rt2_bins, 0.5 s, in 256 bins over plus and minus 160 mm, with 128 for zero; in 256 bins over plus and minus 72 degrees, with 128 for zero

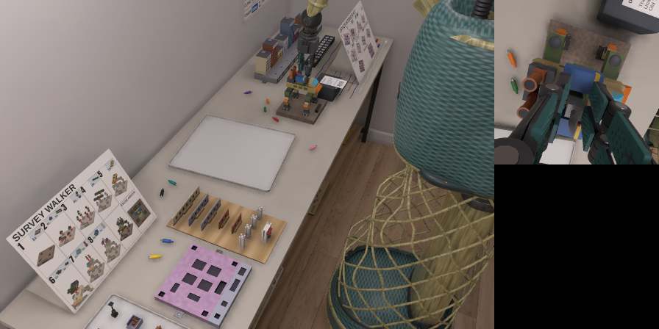R 579 -478 210, 2 0 -100, -99 15 -2, 23. Base. Camera 292 1290 1188, 23 -72 -66, -95 -30 1

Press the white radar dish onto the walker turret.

0 128 128 159 128 128 128 202 128 128 128
